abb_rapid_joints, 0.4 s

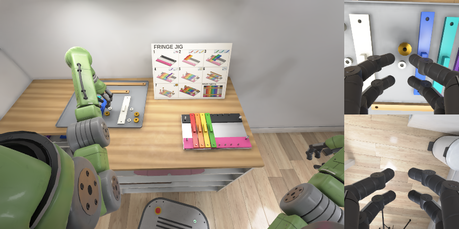R joints 40 -5 86 36 112 157 47, 423 -484 94, 0 0 -100, 91 42 0, 18, tips 18 -17 147, 18 17 146, -18 17 146, -18 -17 146. L joints 34 12 72 27 59 -146 -51, 500 473 85, 0 -1 -100, -23 97 -1, 19, tips 18 17 146, 18 -17 146, -18 -17 147, -18 17 147. Torso joints 619. Base. Camera 105 17 656, 58 14 -81, 24 -97 0
T_ROB_R: MoveAbsJ [40.0,-5.4,85.7,35.9,111.7,157.4,46.6], vmax, fine, tool0;
T_ROB_R: g_MoveTo 18.1;
T_ROB_R: Set_thumb [18.4,-17.1,146.6];
T_ROB_R: Set_index [18.4,17.0,146.3];
T_ROB_R: Set_middle [-18.4,17.0,146.3];
T_ROB_R: Set_ring [-18.4,-17.0,146.4];
T_ROB_L: MoveAbsJ [33.6,12.2,71.9,27.4,59.2,-146.3,-51.5], vmax, fine, tool0;
T_ROB_L: g_MoveTo 18.5;
T_ROB_L: Set_thumb [18.5,17.2,146.4];
T_ROB_L: Set_index [18.4,-17.3,146.5];
T_ROB_L: Set_middle [-18.4,-17.1,146.6];
T_ROB_L: Set_ring [-18.4,17.2,146.6];
Set_torso [618.7];
Set_base [0.0,0.0,0.0];

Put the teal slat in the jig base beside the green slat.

T_ROB_R: g_MoveTo 18.2;
T_ROB_R: Set_index [18.4,17.3,146.4];
T_ROB_R: Set_middle [-18.4,17.3,146.4];
T_ROB_R: Set_ring [-18.4,-17.3,146.5];
T_ROB_L: MoveAbsJ [41.1,28.0,51.9,27.6,51.9,-137.1,-66.0], vmax, fine, tool0;
T_ROB_L: Set_thumb [18.5,17.3,146.2];
T_ROB_L: Set_index [18.4,-17.9,146.8];
T_ROB_L: Set_middle [-18.4,-17.0,146.5];
T_ROB_L: Set_ring [-18.4,17.3,146.5];
Set_base [-0.1,0.0,0.0];
